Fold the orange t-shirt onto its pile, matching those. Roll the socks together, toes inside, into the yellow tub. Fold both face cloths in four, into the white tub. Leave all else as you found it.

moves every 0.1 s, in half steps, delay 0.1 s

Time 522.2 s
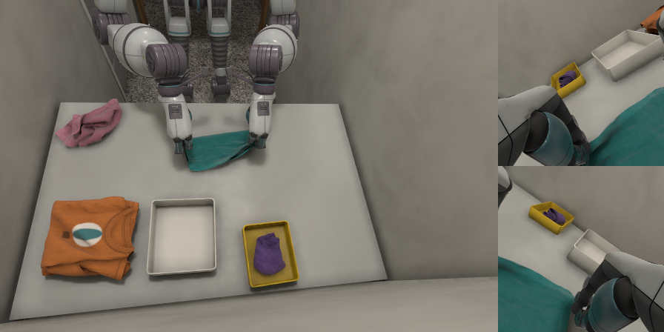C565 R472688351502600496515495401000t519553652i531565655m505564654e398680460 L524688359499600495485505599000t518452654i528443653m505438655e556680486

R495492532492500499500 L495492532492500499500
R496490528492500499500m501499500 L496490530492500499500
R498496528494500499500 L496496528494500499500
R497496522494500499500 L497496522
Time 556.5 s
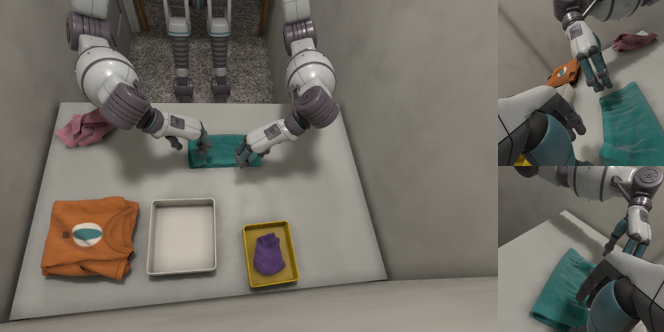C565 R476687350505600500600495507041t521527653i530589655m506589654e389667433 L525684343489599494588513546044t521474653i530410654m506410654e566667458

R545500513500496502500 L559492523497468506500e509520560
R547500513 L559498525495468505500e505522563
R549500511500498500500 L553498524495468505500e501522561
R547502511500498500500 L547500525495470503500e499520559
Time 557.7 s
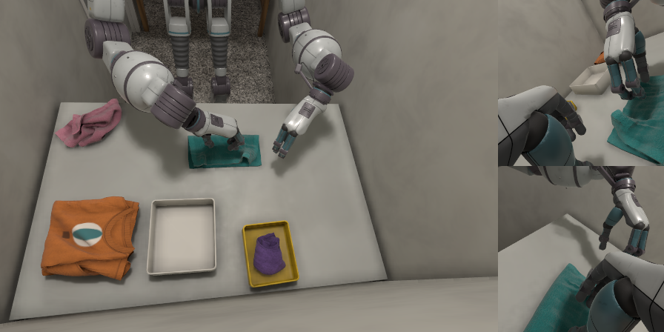C565 R500690356503600500599497511041t521527653i530589655m506589654e404668430 L549682355487597479550524583044t521474653i530410654m506410654e565677489

hold
hold
L500500500
R500502500
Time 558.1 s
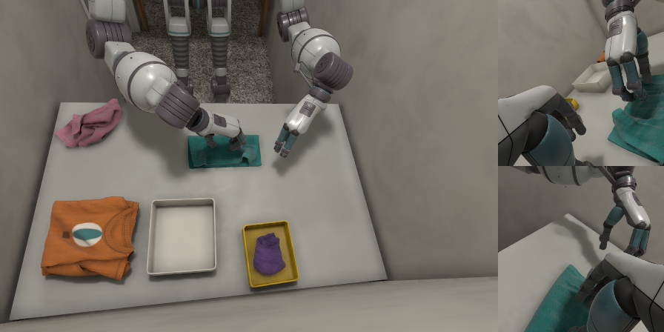C565 R501690356502600500599498512041t521527653i530589655m506589654e405668430 L549682355488597479548524585044t521474653i530410654m506410654e564677490

R500510500
R500522500e504508513
R500528500
R502530502
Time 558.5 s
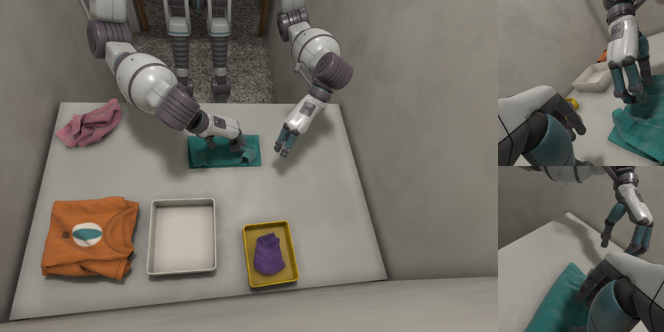C565 R501692356502600500599498512041t521527653i530589655m506589654e406668431 L549682356488597479548524585044t521474653i530410654m506410654e565677490

R500528500
R500526500
R500516500
hold
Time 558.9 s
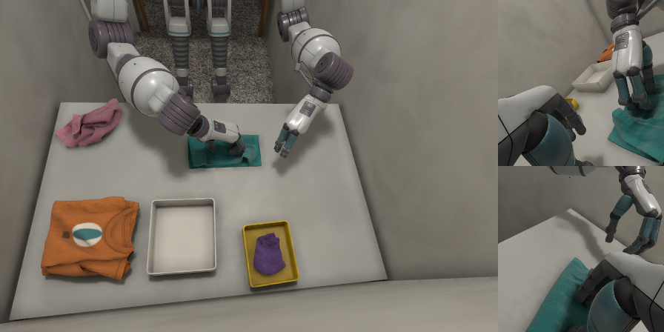C565 R501698356502600501599498512041t521527653i530589655m506589654e406669432 L549682356488597479548524585044t521474653i530410654m506410654e565677490

hold
hold
R500504500
R500510500
R500512500
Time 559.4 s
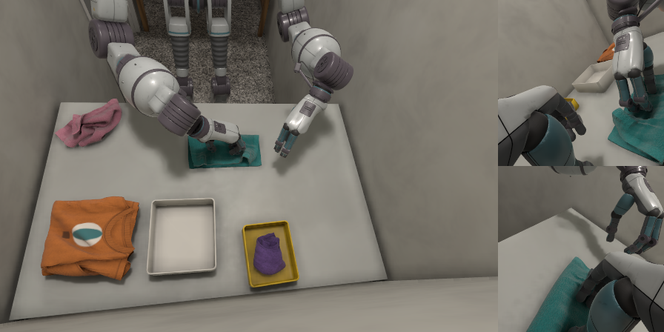C565 R501699356502600500599498512041t521527653i530589655m506589654e406670433 L549682356488597479548524585044t521474653i530410654m506410654e565677490

R500510500
R500508500
hold
hold
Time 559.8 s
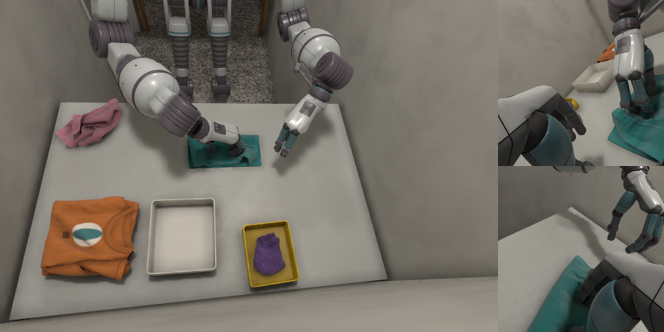C565 R501700356502600500599498512041t521527653i530589655m506589654e406670433 L549682356488597479548524585044t521474653i530410654m506410654e565677490

Rt500502500i500497500m500499501
Rt500505500i500494500m500496501
Ri500494500m500495500
Rt500505500i500493500m500494500
Rt500505500i500493500m500495500
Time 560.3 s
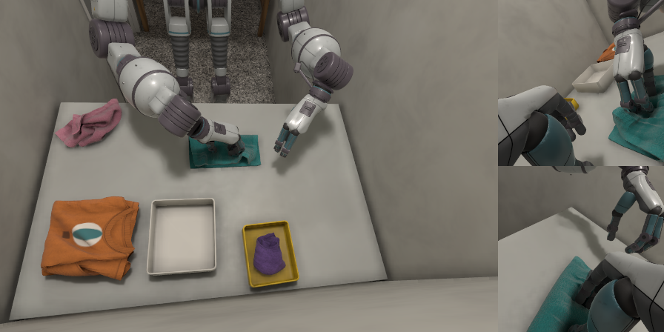C565 R502700356502600500599498512033t521530653i530584655m506585655e406670433 L549682356488597479548524585044t521474653i530410654m506410654e565677490

Rt500505500i500493500m500495500
Rt500505500i500493499m500495500
R498508500t500505500i500492499m500495500
Rt500506500i500493500m500495500
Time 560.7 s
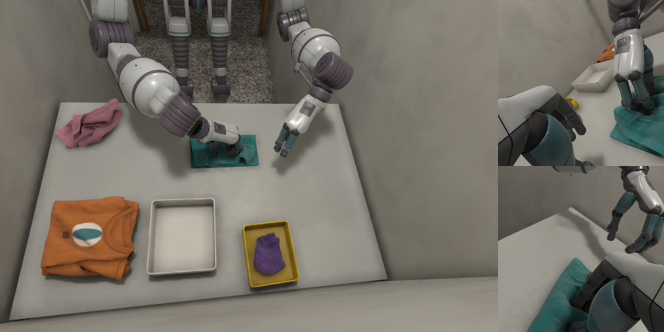C565 R502700356502600500599498512023t521534654i530577655m506579654e406670433 L549682356488597479548524585044t521474653i530410654m506410654e565677490

Rt500506500i500494500m500495500
Rt500507499i500493499m500495500
Rt501508499i500492499m500495500
Rt501505499i500493499m500495500
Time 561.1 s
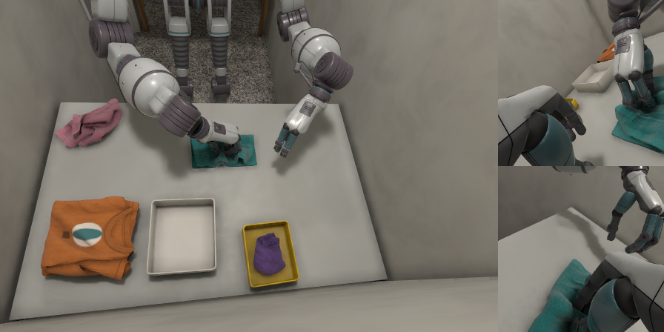C565 R501700356502600500599498512012t521539654i530571655m506573655e406670433 L549682356488597479548524585044t521474653i530410654m506410654e565677490

Rt501502500i500498499m500495500
Rm500494500
R498508500m500494499
Rt501508498i500495498m500497498
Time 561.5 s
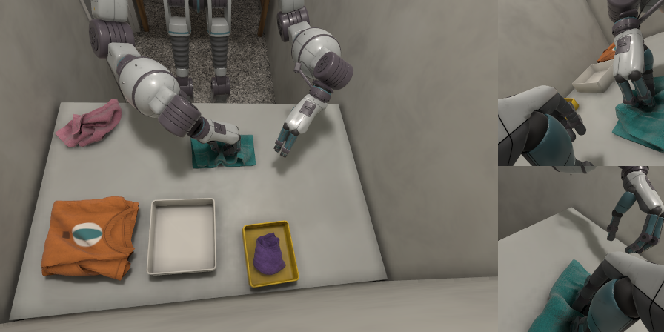C565 R502700356502600500599498512008t521539654i530569655m505568656e406670433 L549682356488597479548524585044t521474653i530410654m506410654e565677490

Rt502518495i500489496m501495497
Rt503528491i499483494m501492496
Rt504530489i499482493m501490495
hold
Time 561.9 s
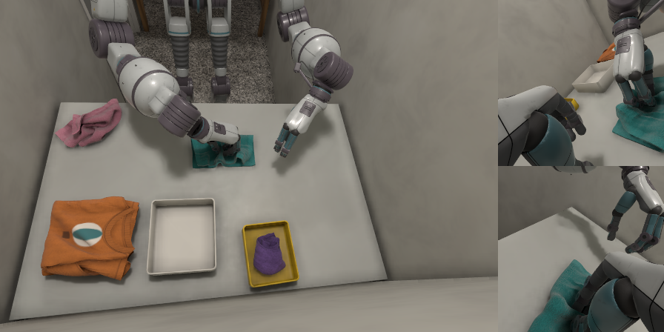C565 R501700356502600500599498512005t521542654i530566654m506568655e406670433 L549682356488597479548524585044t521474653i530410654m506410654e565677490

Rt504529489i499482492
hold
hold
Rt504529489
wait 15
R500502500
R500496500
R500488498
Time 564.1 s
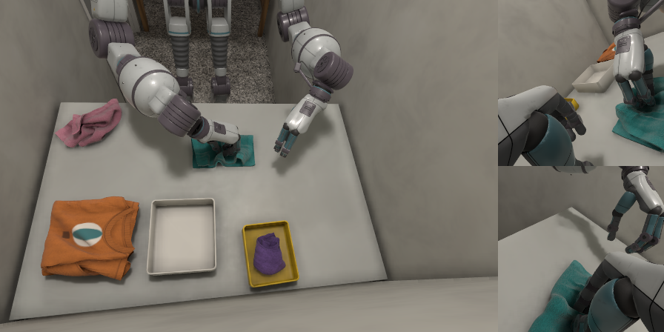C565 R501700356502600500599498512004t520543653i528566654m506567654e406670433 L549682356488597479548524585044t521474653i530410654m506410654e565677490

R500480498
R500472498
R498468500
R500466500
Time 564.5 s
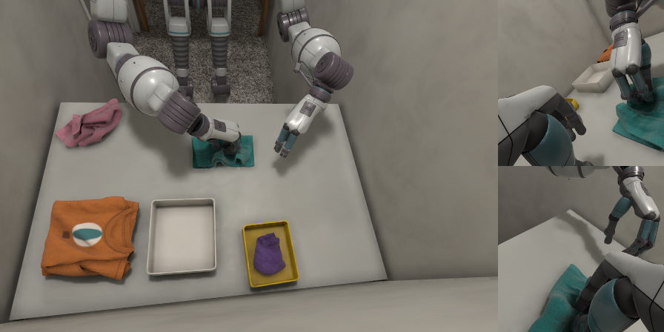C565 R501695356502600500599498512003t520543653i528566654m506567654e406669432 L549682355488597479548524585044t521474653i530410654m506410654e565677490

R500468500
R500472500
R500476500
R502480500
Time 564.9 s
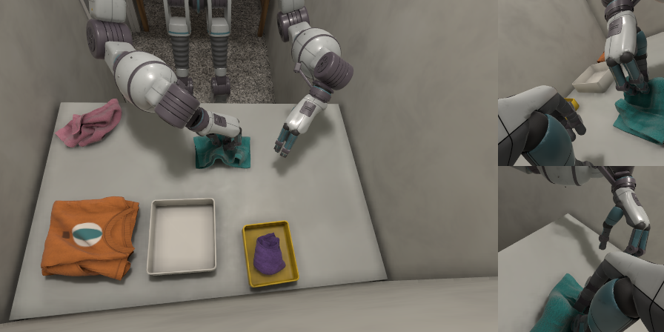C565 R501689356502600500599498512003t520543653i528566654m506567654e406668430 L549682356488597479548524585044t521474653i530410654m506410654e565677490

R502484500
R500492500
hold
hold
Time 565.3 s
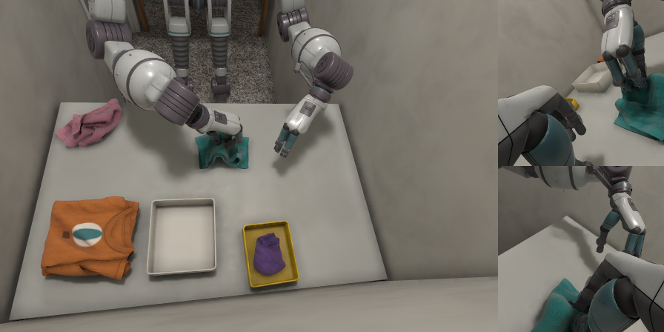C565 R501686356502600500599498512003t520543653i528566654m506567654e406667429 L549682356488597479548524585044t521474653i530410654m506410654e565677490

R500500500
hold
R500494500
R500488498498502498500
R501482496
R499480496
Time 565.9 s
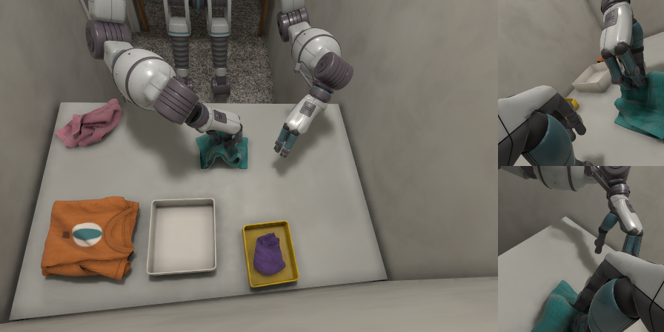C565 R501685356503600500599497511003t520543653i528566654m506567654e406667428 L549682356488597479548524585044t521474653i530410654m506410654e565677490

R499472494498500500500
R499468494498502500500
R501466494498502498500e507498493
R499464492496502497500e507496493
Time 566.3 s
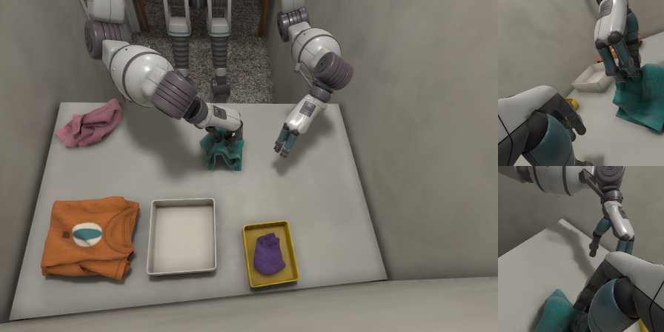C565 R501679354503600499599497510003t520543653i528566654m506567654e406666427 L549682355488597479548524585044t521474653i530410654m506410654e565677490

R499464492
R499464492496502499500
R501472494
R499476496498502500500
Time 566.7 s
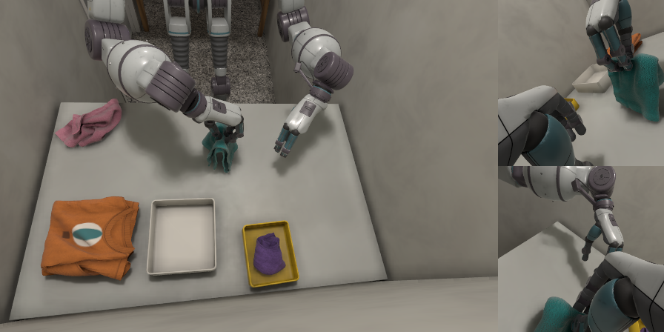C565 R501671353505600496599496509003t520543653i528566654m506567654e406664425 L549682356488597479548524585044t521474653i530410654m506410654e565677490

R501478496
R500486498
R500492498500500498500
hold
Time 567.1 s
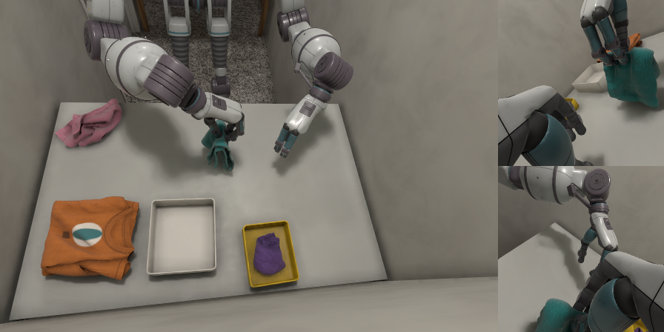C565 R501668352505600495600495508003t520543653i528566654m506567654e407663423 L549682356488597479548524585044t521474653i530410654m506410654e565677490

hold
hold
hold
hold
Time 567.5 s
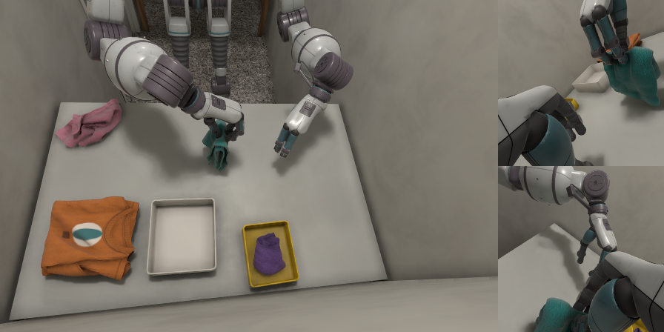C565 R501667352506600495599495508003t520543653i528566654m506567654e407663423 L549682356488597479548524585044t521474653i530410654m506410654e565677490

hold
hold
hold
hold
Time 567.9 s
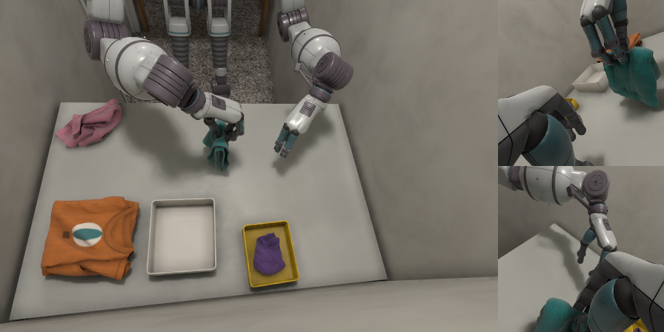C565 R501667352506600495600495508003t520543653i528566654m506567654e407663423 L549682356488597479548524585044t521474653i530410654m506410654e565677490

hold
hold
hold
hold
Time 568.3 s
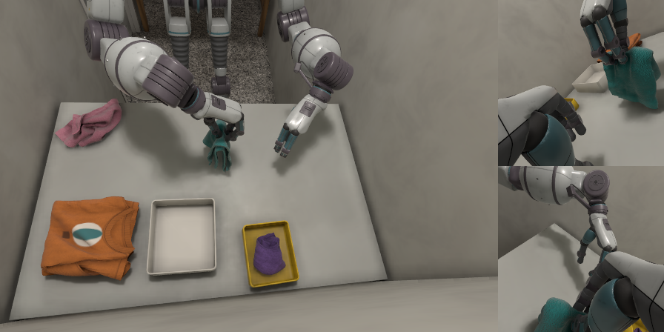C565 R501667352506600495600495508003t520543653i528566654m506567654e407663423 L549682356488597479548524585044t521474653i530410654m506410654e565677490

hold
hold
hold
hold
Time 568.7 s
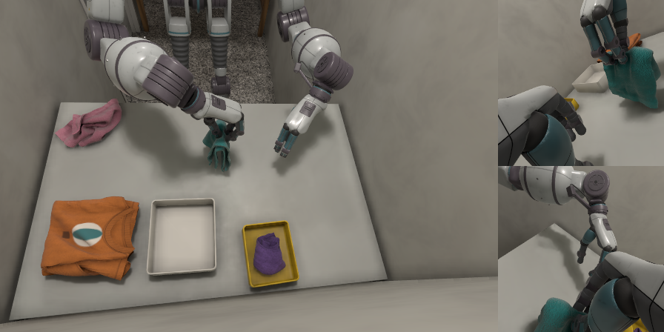C565 R501667352506600495600495508003t520543653i528566654m506567654e407663423 L549682356488597479548524585044t521474653i530410654m506410654e565677490

hold
hold
hold
R498500498500504498500
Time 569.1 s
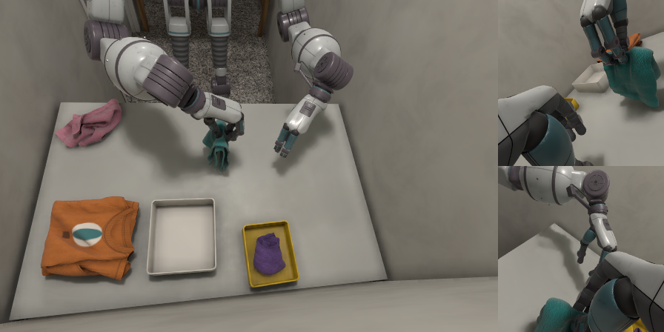C565 R501667352506600495600495508003t520543653i528566654m506567654e407663423 L549682356488597479548524585044t521474653i530410654m506410654e565677490

R497498495498510498500
R495498495499512496500
R493498495499512496500
R493500493501512496500
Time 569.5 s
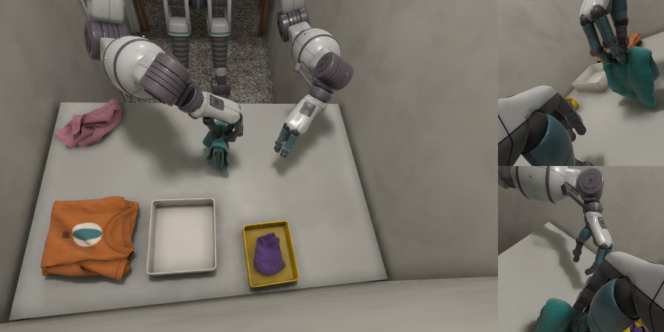C565 R501667351507600494600493503003t520543653i528566654m506567654e406664425 L549682356488597479548524585044t521474653i530410654m506410654e565677490

R493498491499512496500
R493498491499514496500
R491500493499516494500
R491500493499518494500
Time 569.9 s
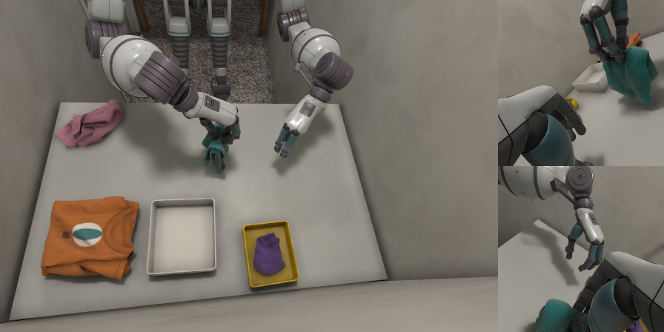C565 R499667349510599493599489493003t519543653i528566654m506567655e405666427 L549682356488597479548524585044t521474653i530410654m506410654e565677490

R491500491499520494500
R492498489499520492500
R490500488499522492500
R488498486497524491500
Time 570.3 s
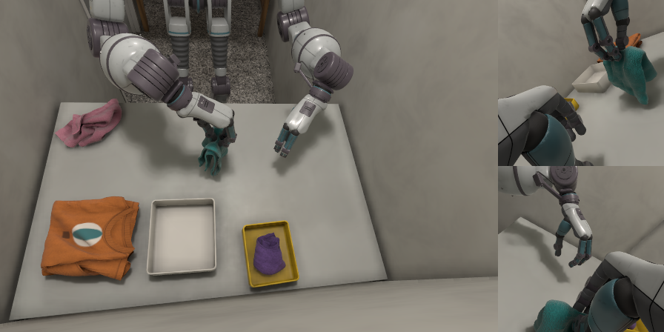C565 R498667347514599492597485481003t519543653i528566654m506567655e404669432 L549682356488597479548524585044t521474653i530410654m506410654e565677490

R488498486497526491500e486512524
R486500486497526491500e473508520
R486500486498528490500e478510523
R486500486498528490500
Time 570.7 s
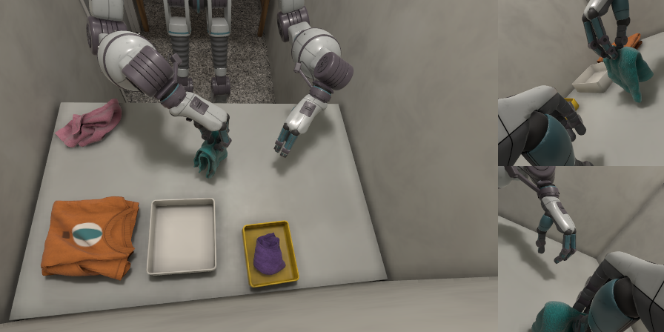C565 R495666344518597487590478462003t518543653i528566654m506568655e402671436 L549682356488597479548524585044t521474653i530410654m506410654e565677490

R486500486498530490500
R488500484498530490500m501489495
R486502484498532490500e497514532
R486502484495532491500e484508528
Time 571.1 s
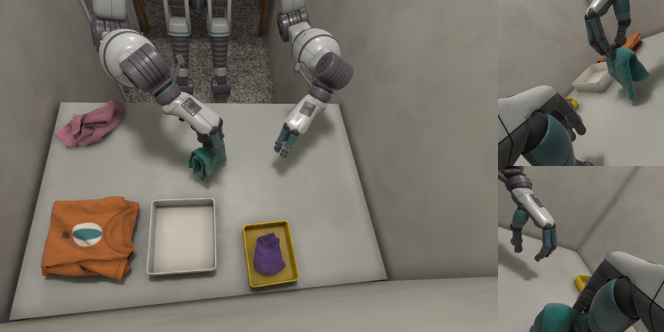C565 R492666340523596482578471445003t517544653i528566654m506568655e402675443 L549682356488597479548524585044t521474653i530410654m506410654e565677490

R486500486491532493500e493512531
R488500486489530494500e512518540
R490504488489530494500e510518538
R490500486489530494500e498510528
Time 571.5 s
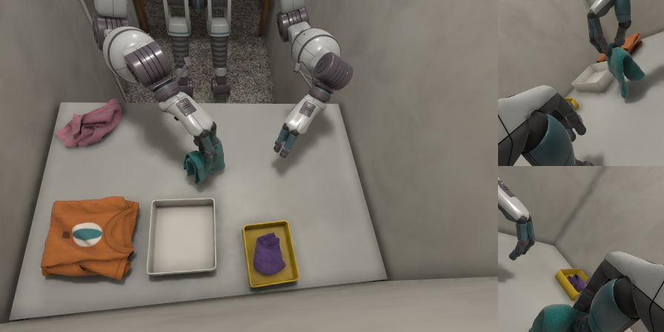C565 R489666337523593472563464431003t516544653i528565654m507569656e401677449 L549683356488597479548524585044t521474653i530410654m506410654e565677490

R490504486488528496500e491506521
R490502486488526496500e491504517
R492504489490526497500e496504516
R492502489491526495500e500504514
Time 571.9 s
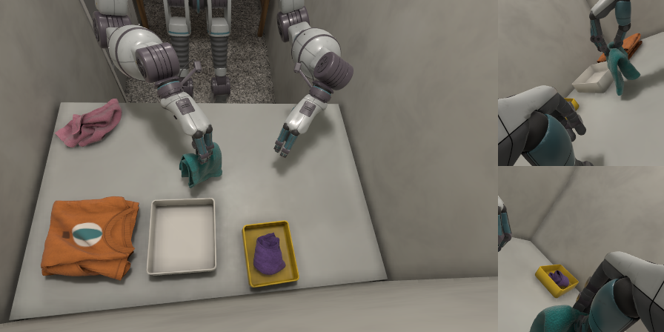C565 R487667333520590462547457423002t515544653i528565654m507569656e400679454 L549682356488597479548524585044t521474653i530410654m506410654e565677490

R494502489490524497500e515508519
R494502489490520497500i501483493e516508517
R495504491492520497500e508504511
R493504491494518497500e505502507
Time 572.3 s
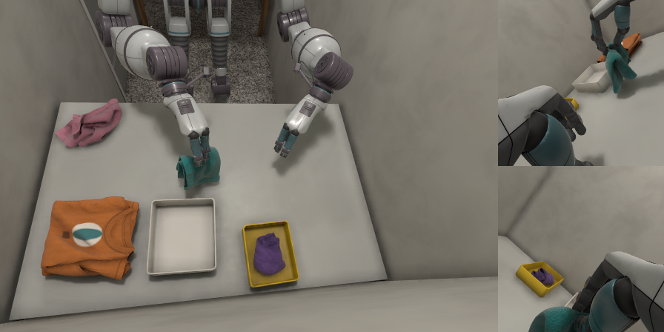C565 R486667331517587454534452419002t515544652i529564654m507569656e401680457 L549682356488597479548524585044t521474653i530410654m506410654e565677490

R495502491494516497500e509504507
R495504491494516497500e511504508
R497502493494514499500e509504505
R497498493494512499500e508502503
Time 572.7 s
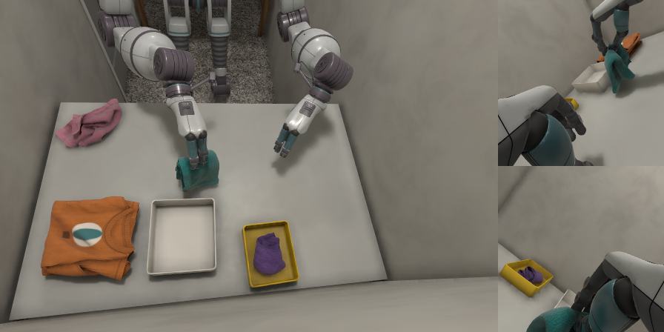C565 R484668329512585449522447418002t515544653i531563654m507569656e403681459 L549682356488597479548524585044t521474653i530410654m506410654e565677490

R497502495496512497500t509528490m500487494e506502503
R497502493496512497500e504500501
R497502493496510499500e502500498
R499502496496506499500i498484493
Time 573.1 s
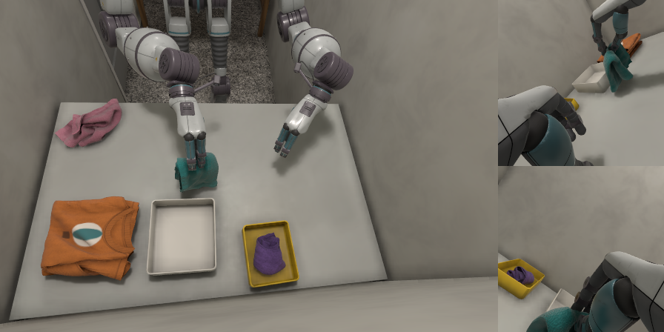C565 R484667328510584446515445418001t515544653i531563654m507569656e404681459 L549682356488597479548524585044t521474653i530410654m506410654e565677490

R500500500498504500500
hold
hold
Rt510528490
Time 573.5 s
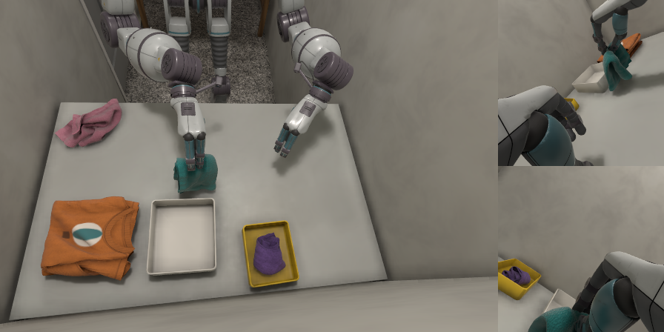C565 R483667327508583444512444418001t514544652i528563654m507569656e405681459 L549682356488597479548524585044t521474653i530410654m506410654e565677490

hold
hold
R500500500
hold
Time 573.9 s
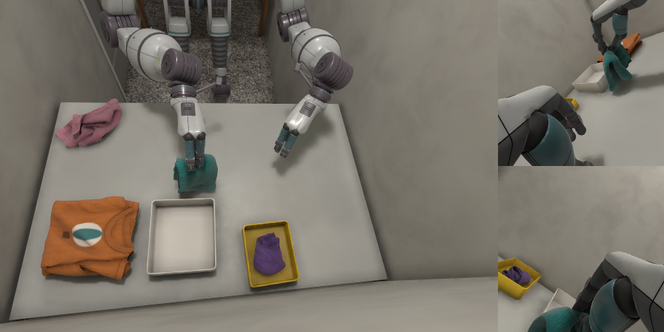C565 R483668327508583444512444418001t514544652i528563654m507569656e405681459 L549682356488597479548524585044t521474653i530410654m506410654e565677490

hold
hold
hold
R500506500504500501500e484494485
R500512500508500501500e475488476
